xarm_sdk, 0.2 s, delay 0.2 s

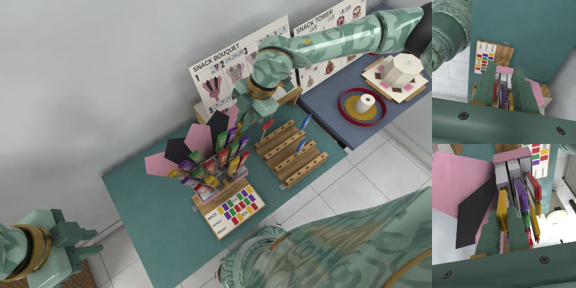R 429 -115 350, 0 36 -93, -100 -1 -1, 12. L 358 312 437, 1 -18 -98, 100 -1 1, 22. Base. Camera 190 105 905, 38 -21 -90, -58 -82 -5
right.set_servo_cartesian([429.2, -114.7, 350.0, -179.7, 21.1, -89.4])
right.set_gripper_position(89)
left.set_servo_cartesian([358.3, 312.3, 436.8, 179.2, 10.5, 89.3])
left.set_gripper_position(167)
base.move(0.0, 0.0, 0.0)

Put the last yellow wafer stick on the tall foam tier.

right.set_servo_cartesian([429.6, -114.6, 349.6, -179.6, 21.1, -89.4])
right.set_gripper_position(166)
left.set_servo_cartesian([358.5, 312.4, 436.6, 179.1, 10.6, 89.3])
base.move(0.0, 0.1, 0.0)
